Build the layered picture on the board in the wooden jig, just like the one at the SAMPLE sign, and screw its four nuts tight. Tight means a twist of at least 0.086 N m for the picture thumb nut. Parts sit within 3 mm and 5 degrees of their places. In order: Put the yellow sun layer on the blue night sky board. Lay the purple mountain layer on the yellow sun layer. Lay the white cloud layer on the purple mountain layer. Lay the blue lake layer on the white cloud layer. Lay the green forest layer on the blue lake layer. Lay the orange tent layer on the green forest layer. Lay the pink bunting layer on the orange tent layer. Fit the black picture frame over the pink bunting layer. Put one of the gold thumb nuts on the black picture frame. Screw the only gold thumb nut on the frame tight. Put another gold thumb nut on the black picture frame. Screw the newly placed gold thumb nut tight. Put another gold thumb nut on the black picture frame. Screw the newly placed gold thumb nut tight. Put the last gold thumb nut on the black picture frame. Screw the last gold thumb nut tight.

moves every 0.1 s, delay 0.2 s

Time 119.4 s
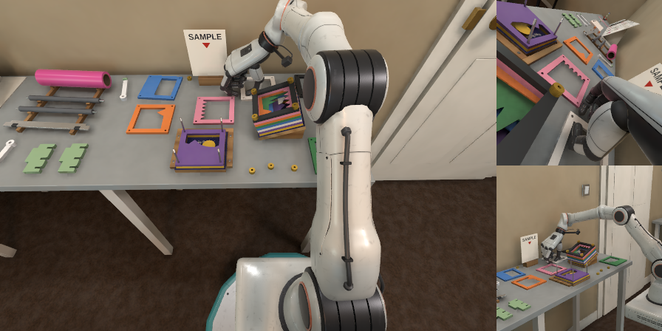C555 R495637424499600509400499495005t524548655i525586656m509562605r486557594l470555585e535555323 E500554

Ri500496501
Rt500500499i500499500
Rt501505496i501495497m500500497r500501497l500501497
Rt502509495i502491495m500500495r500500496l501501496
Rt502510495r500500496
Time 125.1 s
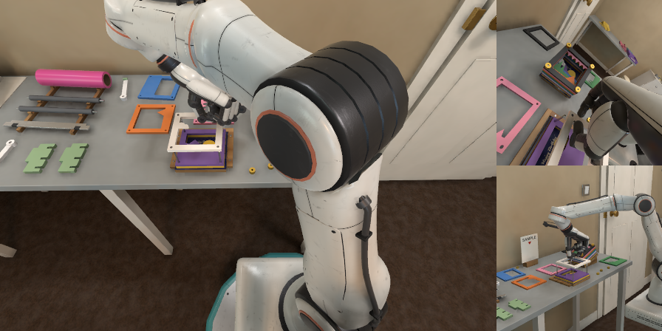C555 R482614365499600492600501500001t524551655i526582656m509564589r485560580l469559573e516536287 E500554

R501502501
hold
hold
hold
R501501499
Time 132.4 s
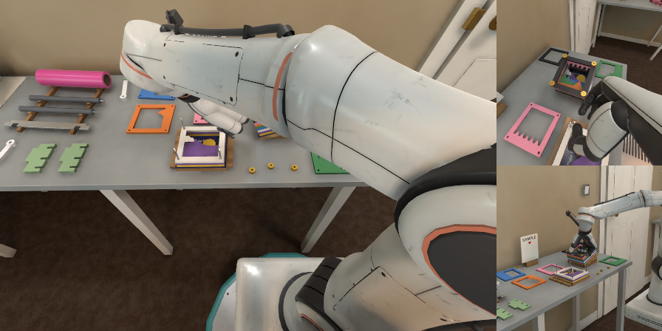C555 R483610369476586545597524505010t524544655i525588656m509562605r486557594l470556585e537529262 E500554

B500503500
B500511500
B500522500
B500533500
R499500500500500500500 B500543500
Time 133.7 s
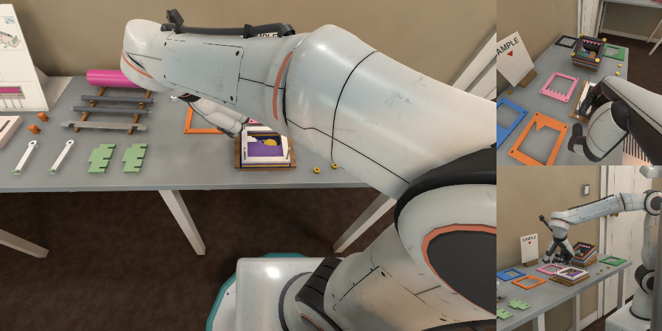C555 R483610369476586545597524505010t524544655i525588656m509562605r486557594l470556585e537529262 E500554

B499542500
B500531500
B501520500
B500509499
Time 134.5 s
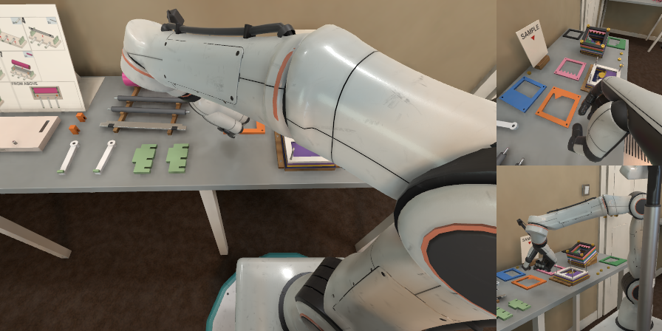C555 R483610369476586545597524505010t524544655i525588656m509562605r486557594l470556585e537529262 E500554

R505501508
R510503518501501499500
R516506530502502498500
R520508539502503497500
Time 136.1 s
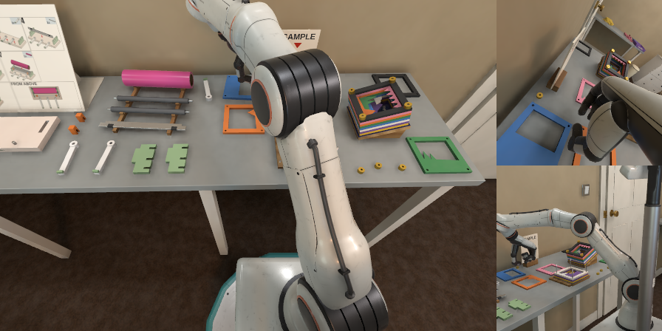C555 R509623420499600502600501491010t524544655i525588656m509562605r486557594l470556585e514559322 E500554

R500506500
hold
hold
hold
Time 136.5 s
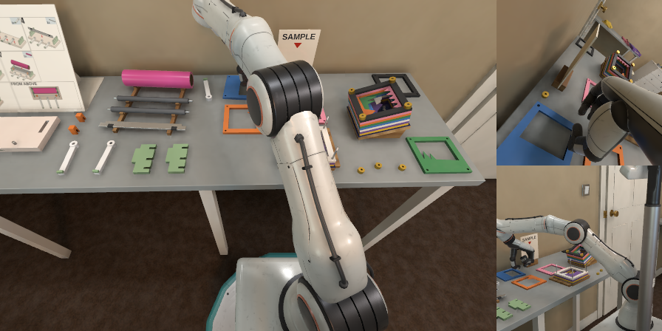C555 R510629422500600500600500491010t524544655i525588656m509562605r486557594l470556585e514561324 E500554

hold
R500506501
R500514502500499500500
R500519501
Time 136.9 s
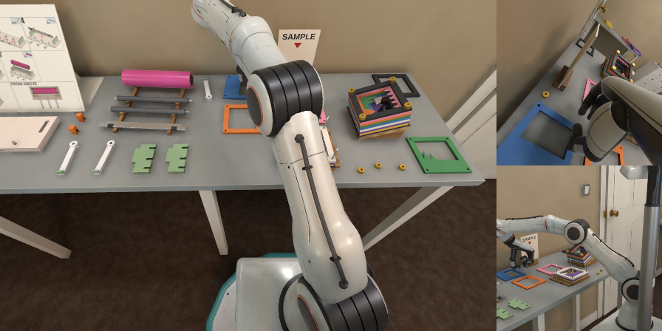C555 R510630423500600500600500491010t524544655i525588656m509562605r486557594l470556585e514561324 E500554

R500517500
R500512500
R501508500
R501504499
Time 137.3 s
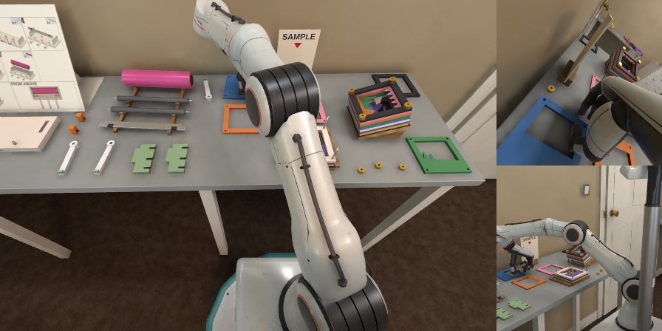C555 R509637423500600500600500492010t524544655i525588656m509562605r486557594l470556585e513563325 E500554

hold
hold
Rt500505500i500496501
hold
Ri500496501
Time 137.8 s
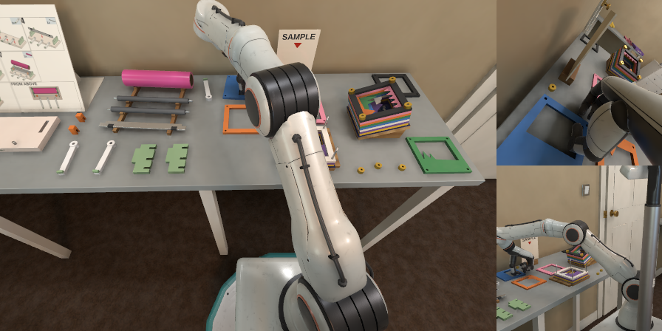C555 R510638423500600500600500492008t525546655i525587656m509562605r486557594l470556585e513563325 E500554

Rt500503500i500496501
Ri500496501
Rt500500499i500499500
Rt501505496i501495497m500500496r500500496l501501497
Rt501510495i502491495l501501496
R501498499m500500495r500500496
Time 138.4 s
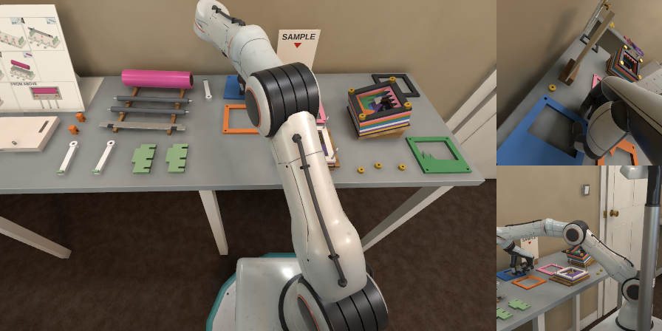C555 R510638423500600500600500492001t525549654i526582656m509562604r486557593l470556584e513563325 E500554

R501491499t501511496i502490496m500500495r500500496l501501496
R501481499r500500496
R501471498i501489495m500500496r500501496l500501497
R499469488t501511495m500500496r500501496l500500497
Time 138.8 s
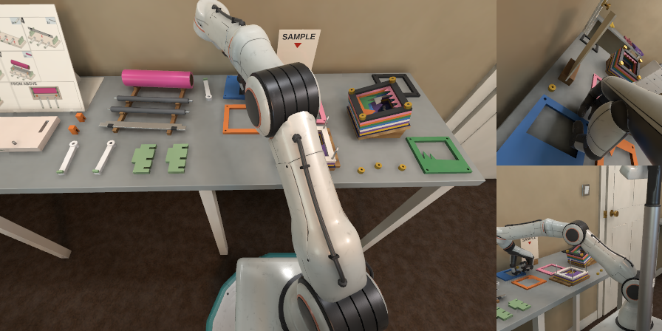C555 R510634423500600500600500492000t525550654i526582656m509562597r486557587l470557579e514562324 E500554

R497473471
R496481456i502489495m500500496r500501496l500501497
R496490447
R495496445m500501497r499501497l500501497
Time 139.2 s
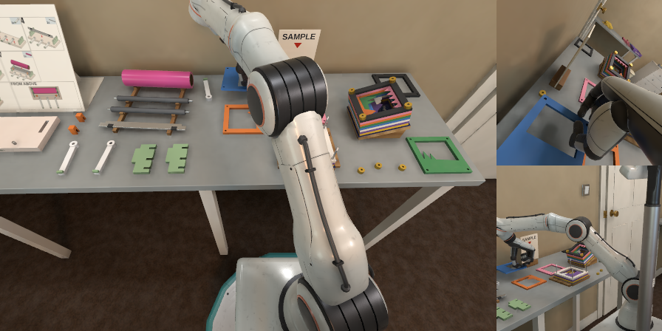C555 R508623412500600501600500492000t525550654i526582656m509562593r486558583l470558575e516551314 E500554

R495497445
R495497446m500502498r499502499l500501499
R495497446
R496498454
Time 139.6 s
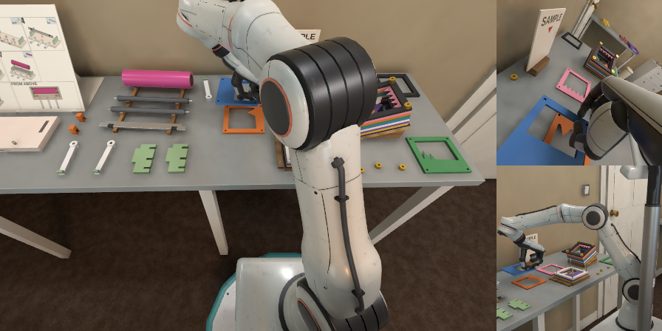C555 R506622392500600502600500492001t525550654i526582656m509563590r486559580l469559573e520538295 E500554

R497498467
R498499473
R498499474
R497498467
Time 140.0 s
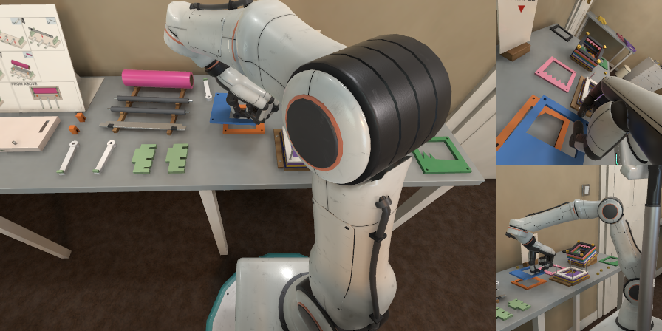C555 R504621374500600502600500492002t524550654i526582656m509564589r485560580l469560573e524533284 E500554

R496498457
R496499450
R496501448
R496508459
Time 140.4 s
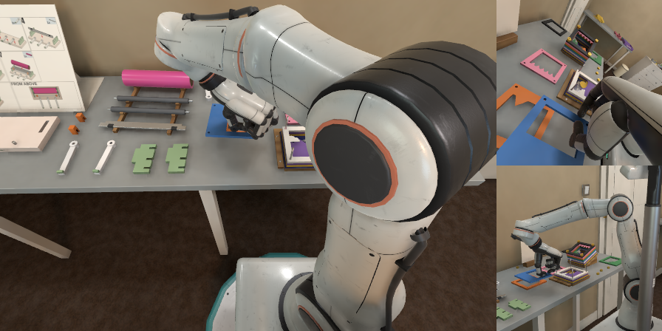C555 R502621355500600501600500492002t524550654i526582656m509564589r485560580l469560573e529530273 E500554

R498520478
R499526492
R501522498
R501517500
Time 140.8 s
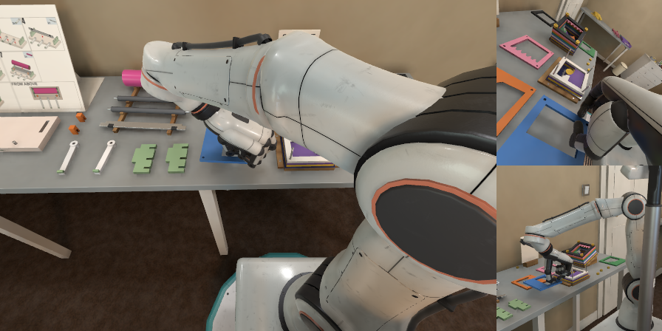C555 R501627344501600501600500492002t524550654i526582656m509564589r485560580l469560573e532529268 E500554

R501515500
R501513499
R501511500
R501507500
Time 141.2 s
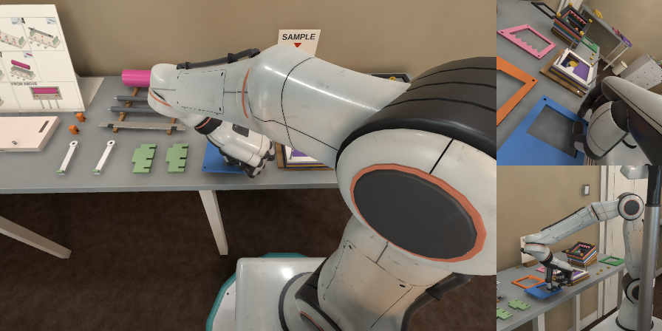C555 R501635343501600500600499492002t524550654i526582656m509564589r485560580l469560573e530530271 E500554

hold
hold
hold
hold
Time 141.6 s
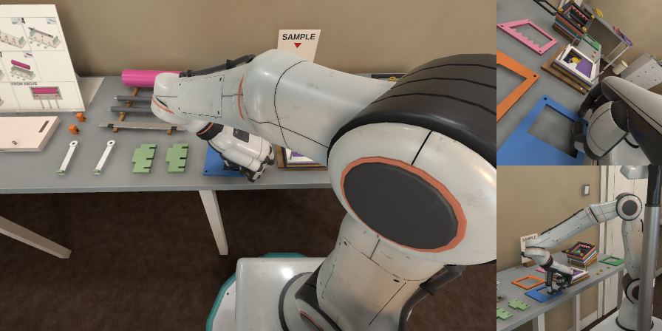C555 R501638343500600500600500492002t524550654i526582656m509564589r485560580l469560573e529530271 E500554

Rt501506498i501494498
Rt501500500i500499500
Rt500499500i500501500
Rt500498500i500502500
Rt500498499i500503499
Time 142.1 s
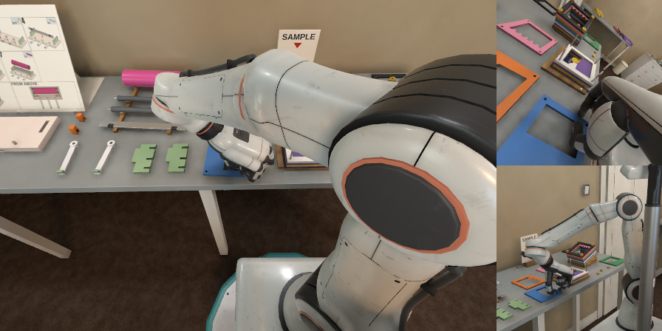C555 R501638343500600500600500492003t525549655i526582657m509564589r485560580l469560573e529530271 E500554

Rt500497500i500503500
Rt500497500i499504500m500498506r500499502l501497503
Ri499503500m500497510r500497509l500498504
Rm500497511l501497508
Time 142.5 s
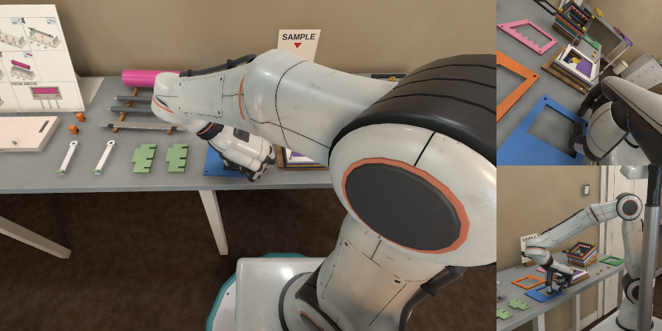C555 R501638343500600500600500492008t525546655i525586656m509564590r486560580l469559573e529530271 E500554

Ri500501500m499500509r500499504l501499505
Rm499501506r500500503
Rm500500503r500500503l501500502
Rm500500502l500500502
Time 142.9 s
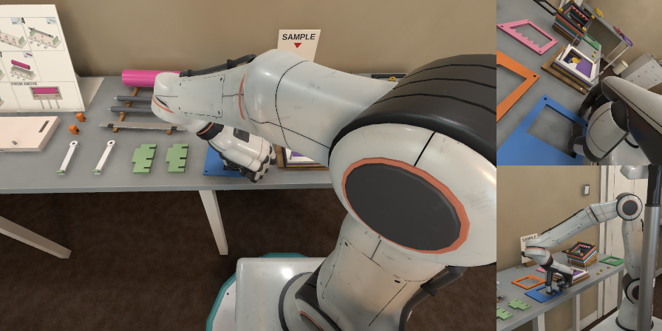C555 R501638343500600500600500492009t525545655i525589656m509562603r486557588l469556580e529530271 E500554

Rr500500503l500500502
Rr500500503l500500502
R500495500l501500502
R500486500
R501477500l501499501
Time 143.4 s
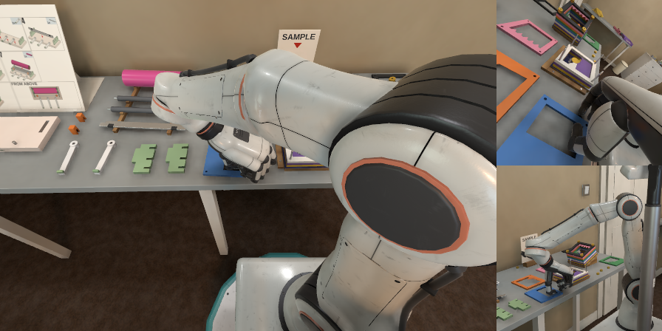C555 R501637343500600500600500492009t525545655i525589656m509561605r486557593l469556583e529530271 E500554

R501472500
R501476500
R501485501
R502496507
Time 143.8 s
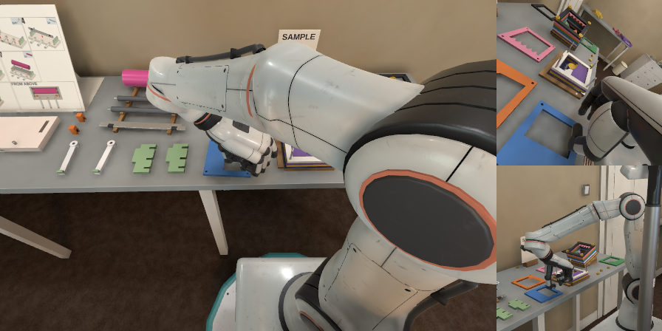C555 R501626343500600500600500492009t525545655i525589656m509561605r486557594l470555585e532529268 E500554

R503505515500499500500
R503510519
R503510517
R503506512
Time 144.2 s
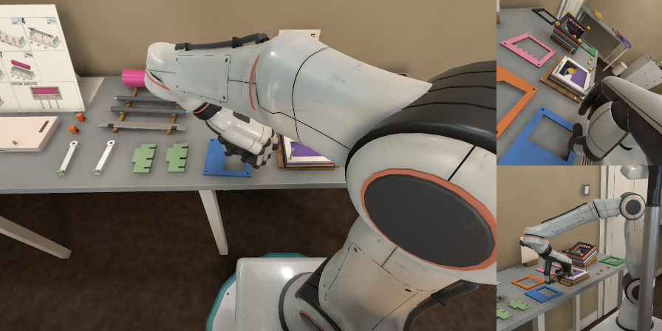C555 R501627348500600500600500493009t525545655i525589656m509561605r486557594l470555585e530530271 E500554

hold
R501500500
hold
R501500499500499500500
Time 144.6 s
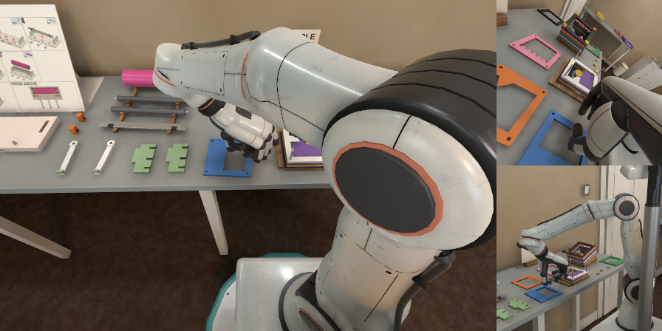C555 R502629352500600500600500493009t525545655i525589656m509561605r486557594l470555585e529530273 E500554

R501499500
hold
R500503500
R500511499
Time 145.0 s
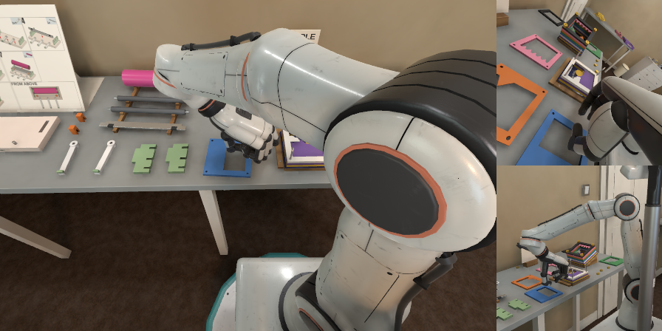C555 R502629352500600500600500494009t525545655i525589656m509561605r486557594l470555585e529530273 E500554

R500516499
R500516500
R501513500
R501510500
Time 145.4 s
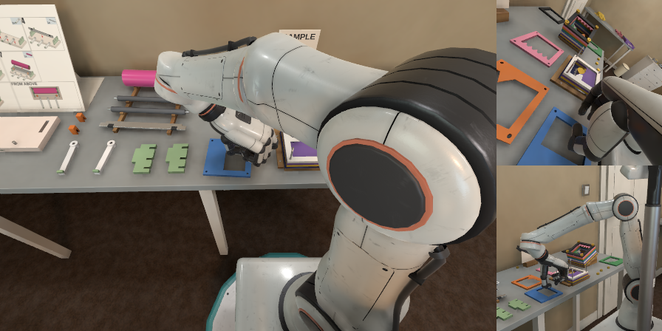C555 R502635352500600500600500494009t525545655i525589656m509561605r486557594l470555585e527531275 E500554

R501506500
hold
hold
Rt500505500i500496501
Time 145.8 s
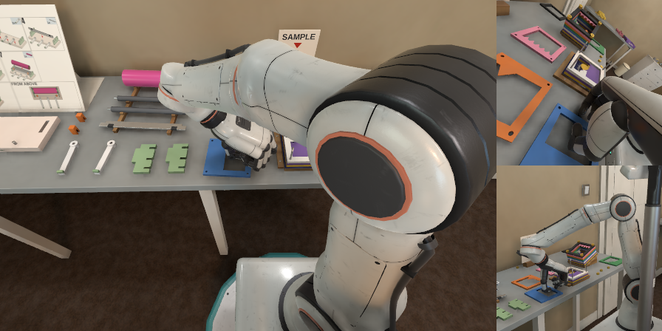C555 R502638352500600500600500494009t525545655i525588656m509561605r486557594l470555585e526531276 E500554

hold
Ri500496501
Rt500503500i500496501
hold
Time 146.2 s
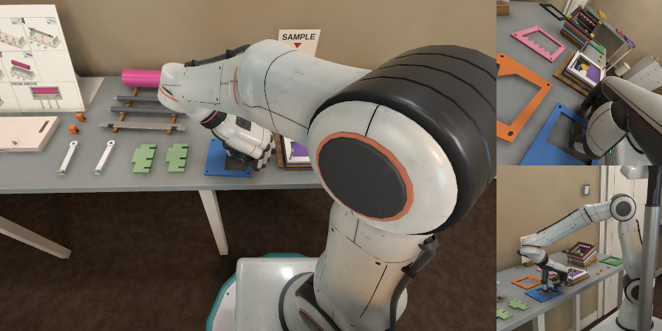C555 R502638352500600500600500494002t525550655i525584656m509561605r486557594l470555585e526531276 E500554

Rt500500499i500499500
Rt501504497i501496498m500501497r500500497l500501497
Rt501508495i502492495m500500495r500500496l501500496
R500498499t501510496i502491496r500500496l501501496
R500492499t501510496i502490496m500500495r500500496l501501496
R501484500i501490496m500500496r500500496
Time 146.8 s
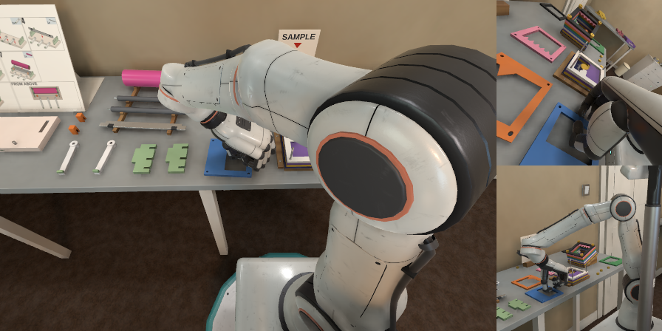C555 R502638352500600500600500494000t525551653i526583655m509561600r486557590l470556581e527531276 E500554

R501475500t501511496m500500496r500501496l501501497
R498470502500496500500i501490495m500500496r500501496l500501497
R493469505501487500500t501511495m500500496r500501496l500501497
R488474508501480500500m500500496r500501496l500501497
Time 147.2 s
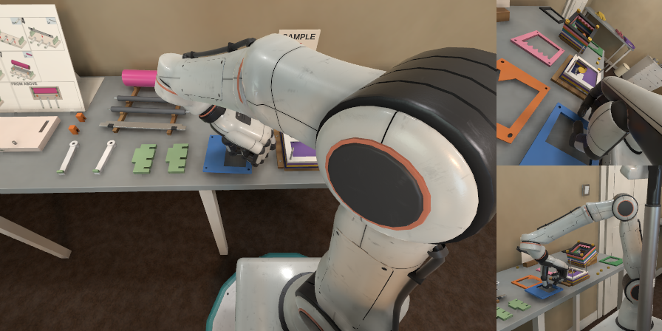C555 R501628352500600500600500496000t525551654i526582656m509562595r486558585l470557577e529530273 E500554

R486482509500478500500m500501497r500501497l500501497
R486488510500477500500
R486490510501476500500m500502498r499502498l500501499
R486491510501476500500
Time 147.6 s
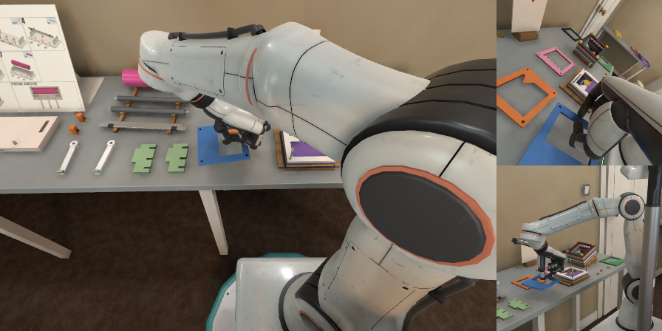C555 R495620357500600500596500528000t525551654i526582656m509563591r486559581l469559573e532529268 E500554

R486491509501476501500
R486490509501476501500
R486490509502476501500
R486490510501476502500
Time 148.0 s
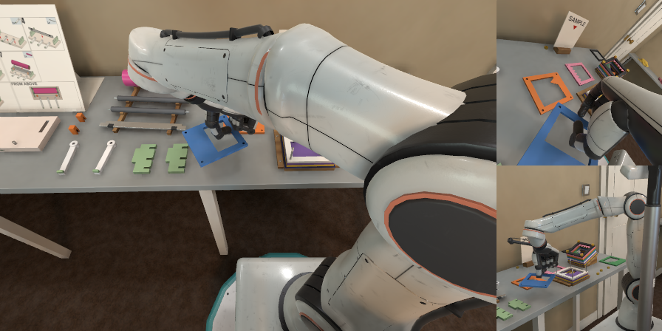C555 R489616361500600500579500561001t525551654i526582656m509564589r486560580l469560572e535529264 E500554

R486490510501476502500
R486490510501476502500
R487490509501476502500
R487490510501476502500
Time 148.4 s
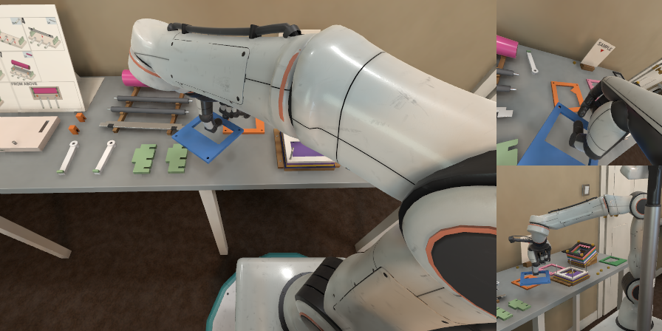C555 R482612366499600500551500586001t525551654i526582656m509564589r486560580l469560572e539529260 E500554

R486490510501476502500
R488491509502479502500
R490492508502483502500
R494494505501488501500
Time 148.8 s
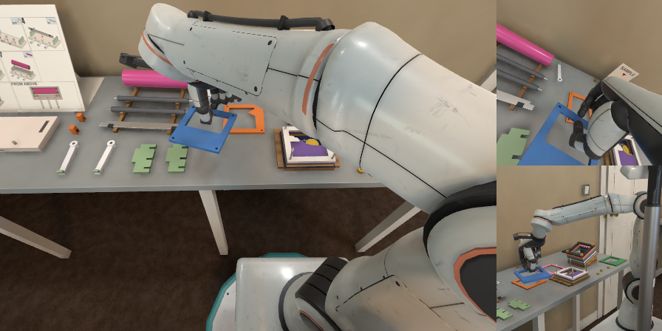C555 R476608370499600500521500598001t525551654i526582656m509564589r486560580l469560572e541529258 E500554

R498497502
hold
hold
R501500500500500501500
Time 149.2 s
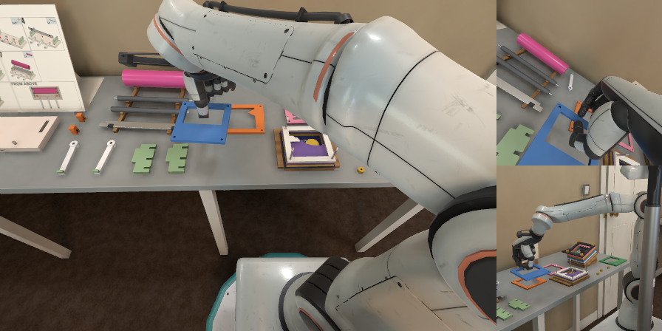C555 R474607372498600501507500600001t525551654i526582656m509564589r486560580l469560572e541529258 E500554

R501500500500500501500
B500494500
B500483500
B500471499
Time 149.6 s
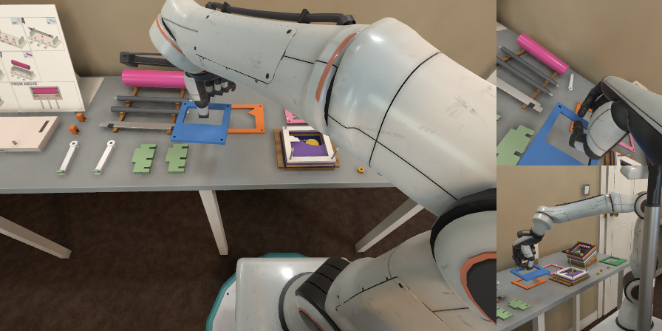C555 R474607372497600501507500600001t525551654i526582656m509564589r486560580l469560572e542529257 E500554

B500461499
B501452499
B501445499
B501440499
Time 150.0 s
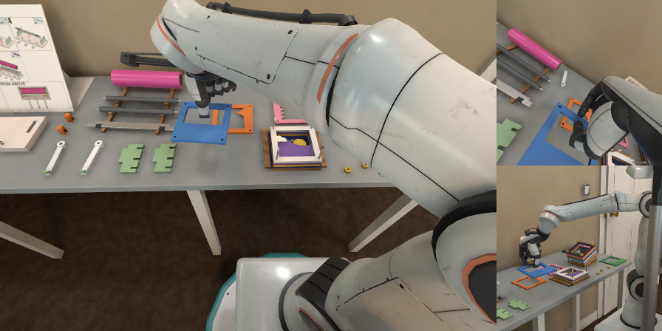C555 R474607372497600501507500600001t525551654i526582656m509564589r486560580l469560572e545529257 E500554

B501437499
B501436499
B500438499
B500443499
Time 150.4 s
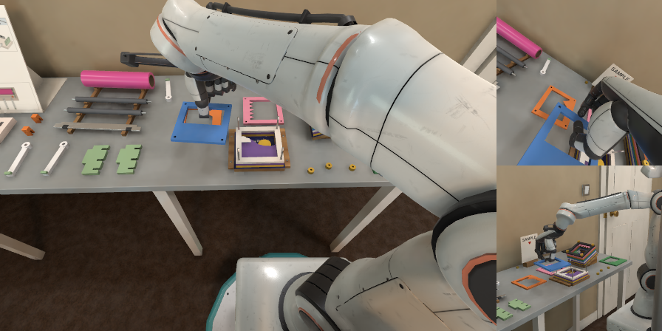C555 R474607372497600501507500600001t525551654i526582656m509564589r486560580l469560572e541529257 E500554

R500499499 B500448499
B501456500
B501466500
B500477500
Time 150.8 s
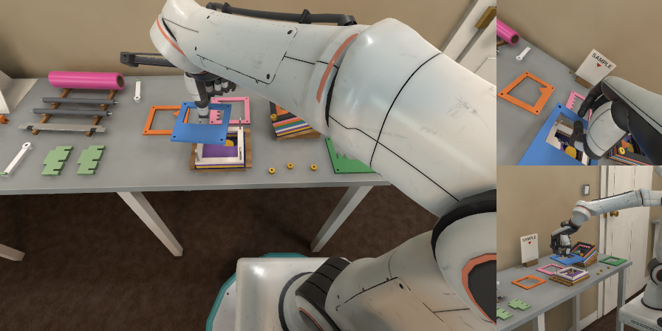C555 R473607372497600501507500600001t525551654i526582656m509564589r486560580l469560572e543529257 E500554

B500489500
hold
hold
hold
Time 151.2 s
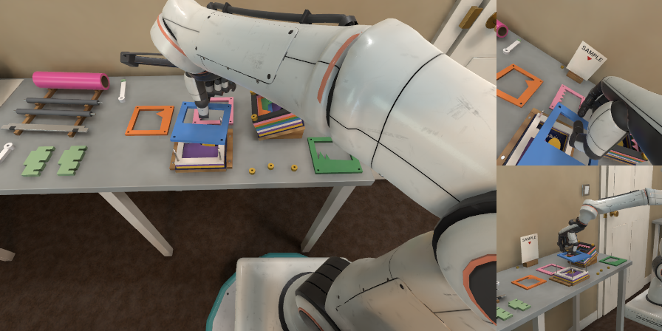C555 R474607372497600501507500600001t525551654i526582656m509564589r486560580l469560572e541529257 E500554

hold
R499500500500497500500
R498501500500494500500
R498502500500493500500
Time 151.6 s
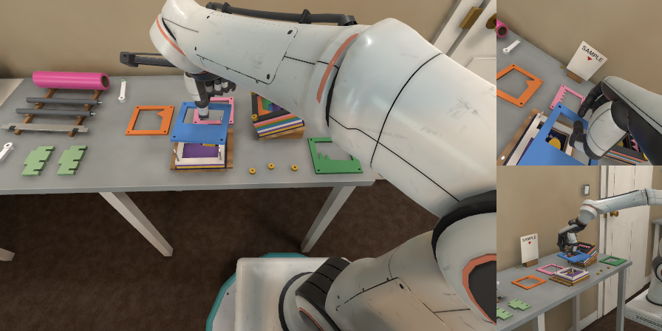C555 R473607372497600501505500600001t525551654i526582656m509564589r486560580l469560572e541529257 E500554

R498504501500495500500
R499509501
R500512500500499501500
R501507499
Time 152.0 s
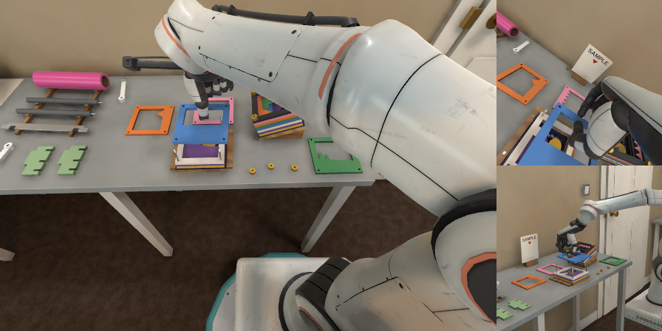C555 R472609372498600500498500600001t525551654i526582656m509564589r486560580l469560572e541529258 E500554

hold
R501499500
hold
hold
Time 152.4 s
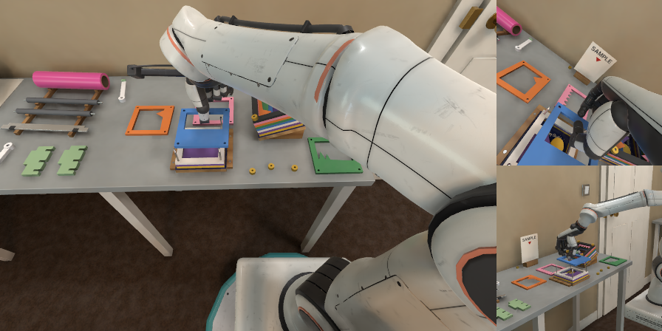C555 R472611372497600500497500600001t525551654i526582656m509564589r486560580l469560572e541529258 E500554

hold
R497502500499500500500
R493504500498500500500
R492506501498499500500
R493505501498499500500
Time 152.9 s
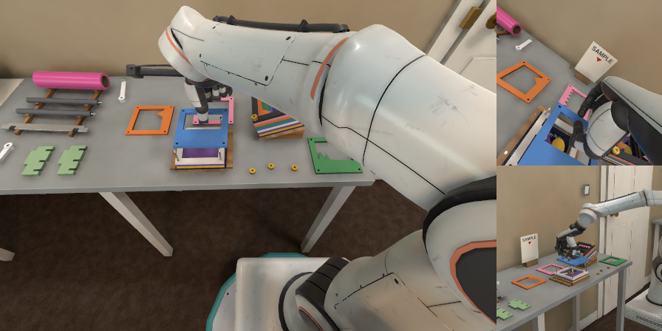C555 R470613372497600498497502600001t525551654i526582656m509564589r486560580l469560572e540529259 E500554

R495505501
R497504501
R499503500
hold
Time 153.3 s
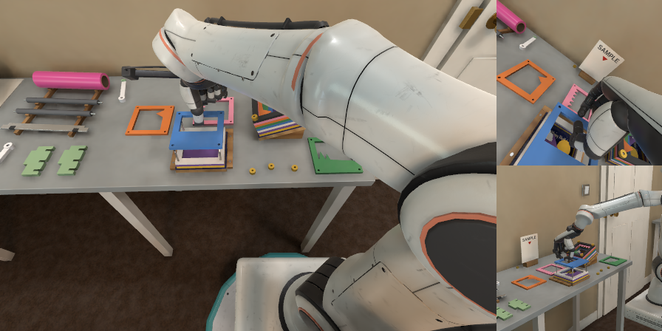C555 R468615373497600497497503600001t525551654i526582656m509564589r486560580l469560572e538529262 E500554

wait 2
R502500499
R502502499
R501503500500499500500
R501504500
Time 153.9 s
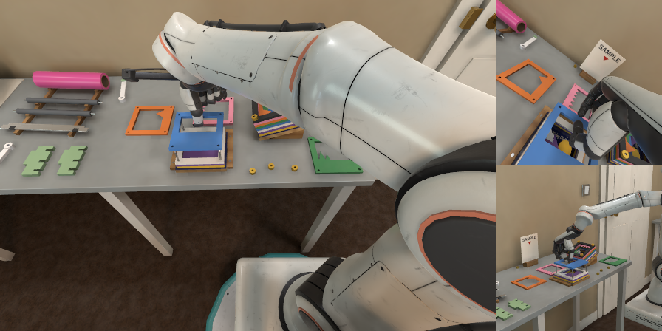C555 R468616373497600497496503600001t525551654i526582656m509564589r486560580l469560572e538529262 E500554

R501505500
R501506499
R501504499
hold
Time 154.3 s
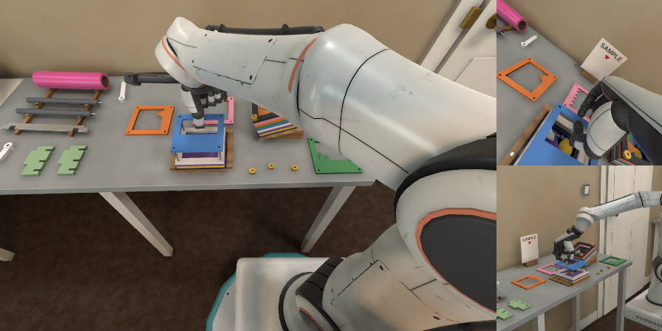C555 R468618373497600497496503600001t525551654i526582656m509564589r486560580l469560572e537529262 E500554

hold
R500503500
R500507500
R501511500
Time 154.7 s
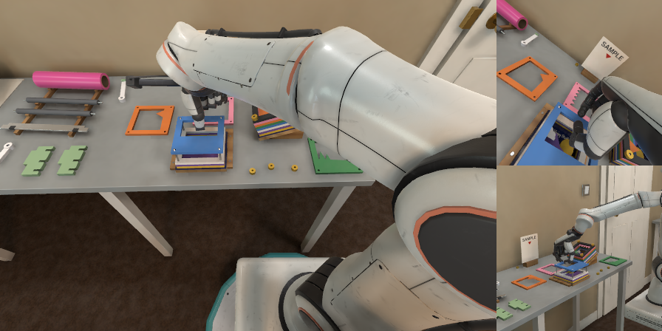C555 R468620373497600497496503600001t525551654i526582656m509564589r486560580l469560572e537529263 E500554

R501510499
R501506499500501501500
hold
hold
